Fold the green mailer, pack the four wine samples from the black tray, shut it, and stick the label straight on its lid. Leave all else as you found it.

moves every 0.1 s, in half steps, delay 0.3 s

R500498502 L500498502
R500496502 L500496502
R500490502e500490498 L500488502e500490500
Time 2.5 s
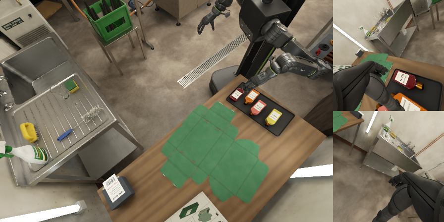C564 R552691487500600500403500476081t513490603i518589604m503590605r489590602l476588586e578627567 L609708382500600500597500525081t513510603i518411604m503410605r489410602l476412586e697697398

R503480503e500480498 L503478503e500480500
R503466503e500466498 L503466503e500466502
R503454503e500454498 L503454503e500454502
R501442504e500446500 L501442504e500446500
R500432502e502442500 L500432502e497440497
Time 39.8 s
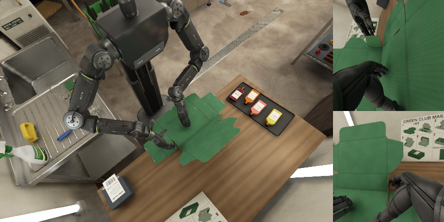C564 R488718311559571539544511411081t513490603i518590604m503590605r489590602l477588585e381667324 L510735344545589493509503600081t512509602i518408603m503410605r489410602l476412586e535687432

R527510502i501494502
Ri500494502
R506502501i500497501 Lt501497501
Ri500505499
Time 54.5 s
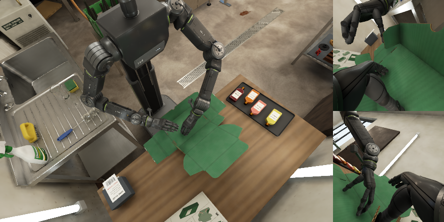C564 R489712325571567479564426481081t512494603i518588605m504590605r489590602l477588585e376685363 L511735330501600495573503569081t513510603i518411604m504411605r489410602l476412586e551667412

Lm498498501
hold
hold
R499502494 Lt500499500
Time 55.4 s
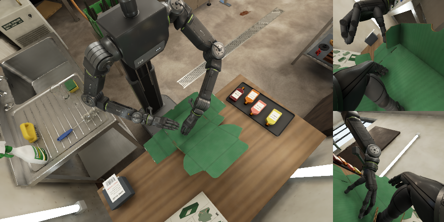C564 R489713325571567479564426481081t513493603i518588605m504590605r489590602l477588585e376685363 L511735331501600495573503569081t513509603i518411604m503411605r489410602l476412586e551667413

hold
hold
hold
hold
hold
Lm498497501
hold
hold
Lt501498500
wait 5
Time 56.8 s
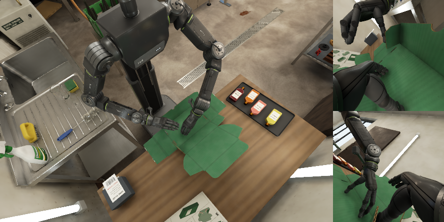C564 R489713325571567479564426481081t513493604i518588605m504590605r489590602l477588585e376685363 L511735331501600495573502568081t513508603i518411604m503410605r489410602l476412586e551667412

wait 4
Rt500500501
Rt500500501
Rt500501500
Rt500500499 Lm499496502
hold
Rt501500500
Lt500499500
Lm498496501
hold
hold
hold
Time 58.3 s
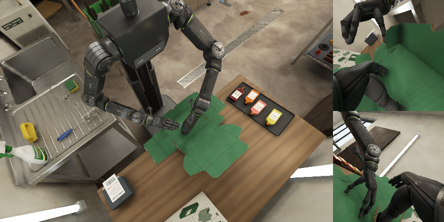C564 R489713325571567479564426481081t513494603i518588605m504590605r489590602l477588585e376685363 L511735331501600495573503569081t513508603i518411604m503410606r489410602l476412586e551667413

hold
Lm498496500
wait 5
R461490475500496500500
R420482452500492502500
R386488429500490502500t501500500
R375504417500488502500t500497500e438444484
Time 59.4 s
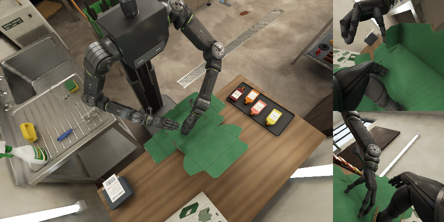C564 R489713325571567479564426481081t513494603i518588605m504590605r489590602l477588585e375684363 L511735331501600496573502569081t513508603i518411604m503410605r489410602l476412586e551667412

R373520412500488502500t499496500e454456489
R375530409500488502500e468466485 Lm499496502
R374536407500488502500e478472479
R379542408501488504500e490480469
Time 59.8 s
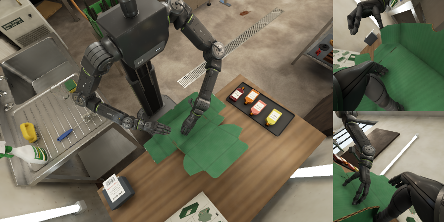C564 R473711315572567483566426485081t513492603i518588605m504590605r489590602l477588585e365675360 L511735331502600496573502569081t513508603i518411604m503410605r489410602l476412586e551667412

R401564417501488504500e513500462
R432584432501488504500 Lm498495501
R476590463
R513580493502494501500
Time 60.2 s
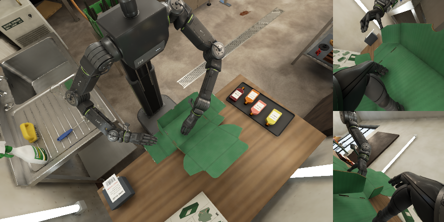C564 R454717302572568488567427490081t513490603i518588605m504590605r489590602l477588585e363672356 L511735331501600495573502569081t513508603i518411604m503411605r489410602l476412586e551667413

R535546516
R541508525
R532468521
R522440515
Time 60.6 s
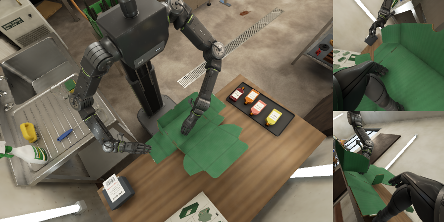C564 R449729297572569492568427492081t513490603i518588605m504590605r489590602l477588585e370678352 L511735331501600495573503569081t513508603i518411604m503411605r489410602l476412586e551667413

R517422512500500500500
R522414513t505505502
R532402523t506505502 Lm499493500
R547390534t506505502
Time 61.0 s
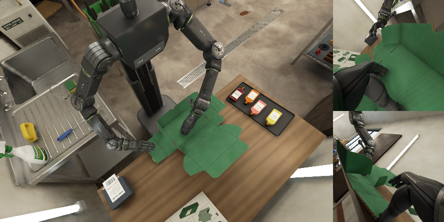C564 R454725300571570492569428493081t509486601i518588605m504590605r489590602l477588585e366674353 L511735331501600495573503569081t513507603i518411604m503411606r489410602l476412586e551667413

R563388548t505504502 Lt499499500
R579392561t505504502
R592408574t504503501 Lm498493500
R602426582
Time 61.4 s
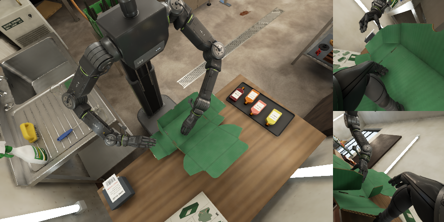C564 R459710304571570492569428493081t512489603i518588605m504590605r489590602l477588585e360666351 L511735331501600495573502569081t513507603i518411604m503411605r489410602l476412586e551667413

R608448587
R608468587t501500500
R598488579 Lm499493501
R582504566t499500500
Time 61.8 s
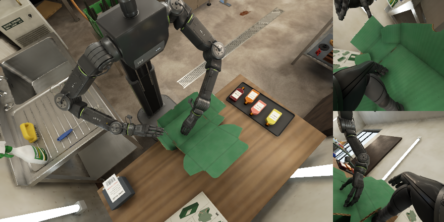C564 R475695317571570492569428493081t515491604i518588605m504590605r489590602l477588585e360663344 L511735331501600496573502569081t513507603i518411604m503410605r489410602l476412586e551667413

R561510547
R535508524
R486500485
R440492447
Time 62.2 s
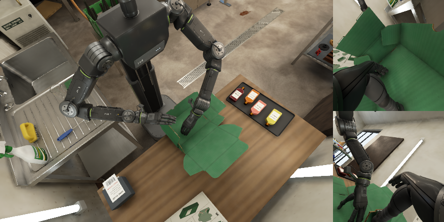C564 R489693329572569492569428492081t513490603i518588605m504590605r489590602l477588585e369668337 L511735331501600495573502569081t513507603i518411604m504410605r489410602l476412586e551667413

R406498418 Lm498493500
R390512405e439470560
R388534404t500500499e453490569
R391554407
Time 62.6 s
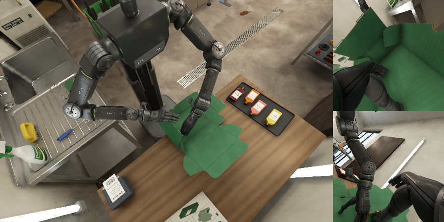C564 R484693324572569492569428493081t513490604i518588605m504590605r489590602l477588585e365665339 L511735331501600495573502569081t513506603i518411604m504410605r489410602l476412586e551667413

R407560424
R430558441t500499500
R456540461 Lt500500501
hold
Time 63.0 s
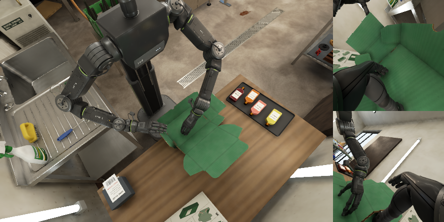C564 R469697313572569493569428493081t513491603i518588605m504590605r489590602l477588585e359665349 L511735331501600495573502569081t513506603i518411604m503410605r489410602l476412586e551667413

hold
hold
Lt500500499
hold
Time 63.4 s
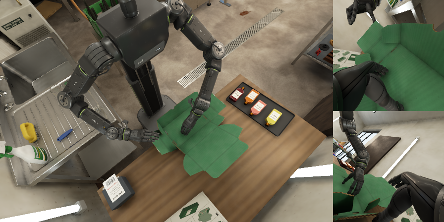C564 R462703307572569492569428493081t513490603i518588605m504590605r489590602l477588585e359666351 L511735331501600495573502569081t513506604i518411604m503411606r489410602l476412586e551667413

Lm498493499
hold
hold
Lm499493500
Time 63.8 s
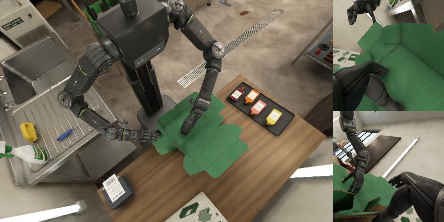C564 R462703307572569492569428493081t513490603i518588605m504590605r489590602l477588585e359666351 L511735331501600495573502569081t513506603i518411604m503410605r489410602l476412586e551667413

R501502498
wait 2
Lt501500501m499493501
hold
Lt501500500
hold
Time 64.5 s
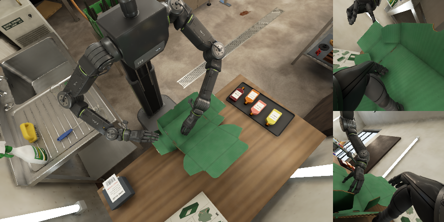C564 R462703307572569492569428493081t513490603i518588605m504590605r489590602l477588585e359666351 L511735331502600496573502569081t513507603i518411604m503410605r489410602l476412586e551667412

hold
hold
hold
Lm498492501
hold
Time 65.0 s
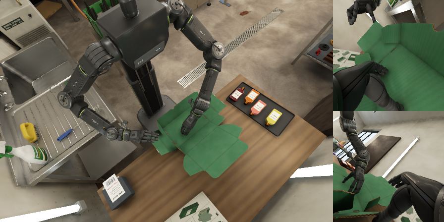C564 R462703307572569492569428493081t513490603i518588605m504590605r489590602l477588585e359666351 L511735331501600495573502569081t513507603i518411604m504410605r489410602l476412586e551667412

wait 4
Lm498493499
hold
Lt499500500
hold
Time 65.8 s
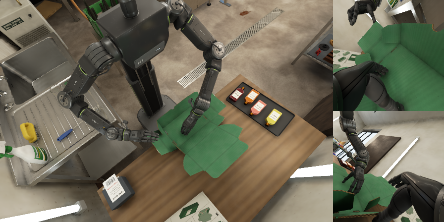C564 R462703307572569492569428493081t513490603i518588605m504590605r489590602l477588585e359666351 L511735331501600495573503569081t514507603i518411604m504410606r489410602l476412586e551668413

hold
hold
hold
hold
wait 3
